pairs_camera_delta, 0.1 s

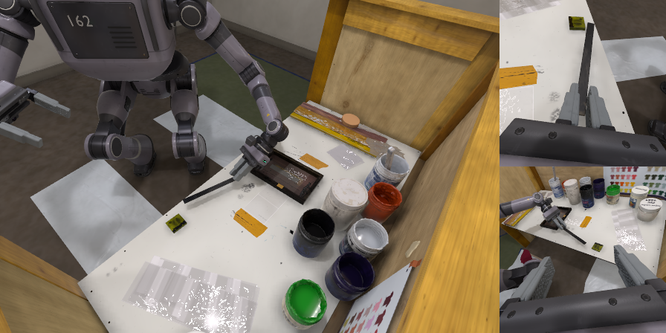R -468 -97 563, 84 43 34, -13 77 -63, 94. L -48 30 835, -67 72 18, -52 -63 57, 16. Camera 709, 3 -66 -75

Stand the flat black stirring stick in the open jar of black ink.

R: position x=+0 y=+0 z=+0 | L: position x=+12 y=-6 z=-22 rotation rx=-6.0 ry=+4.9 rz=-2.5 grip=-16
